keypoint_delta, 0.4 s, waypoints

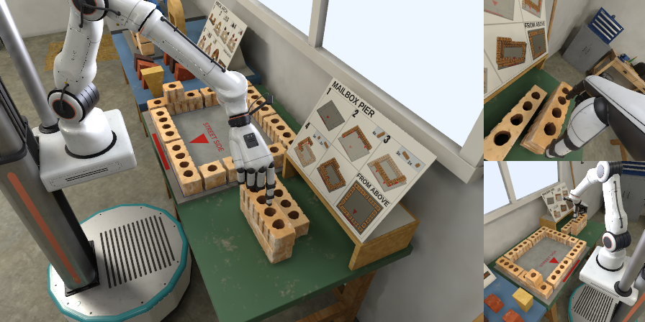R 39 777 752, 0 100 2, 41 2 -91, 87, tips 22 -7 177, 21 140 178, 9 62 105, -14 57 94, -30 55 85. Base. Camera 961, -1 67 74, 100 1 0

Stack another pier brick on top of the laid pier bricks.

R526512455502501494498499502t500500500m500500500r500501499l500500500 B500500500
